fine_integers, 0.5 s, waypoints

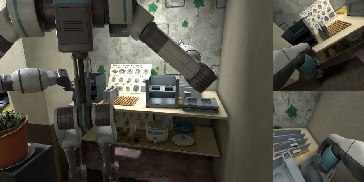R 362 -724 974, 3 -2 -100, 14 -99 2, 42, tips 22 27 153, 29 90 155, 6 89 155. L 356 97 820, 0 -1 -100, -94 35 -1, 26, tips 21 -35 153, 30 -81 155, 6 -81 155. Base. Camera -930 -115 1253, 95 -15 -27, -16 -99 -3
36216,-72381,97357,31157,2194,460,4210,2154,2680,15328,2947,8957,15481,573,8904,15465,35593,9719,82023,17916,-25759,209,2613,2075,-3480,15276,3024,-8135,15493,624,-8131,15477,0,0,0

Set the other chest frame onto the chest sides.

28089,-76534,83576,30687,-6844,50,4223,2165,2666,15330,2946,8961,15478,572,8895,15468,35546,9710,81932,17910,-25749,186,2593,2085,-3463,15279,2974,-8107,15444,625,-8126,15481,0,-5,-1
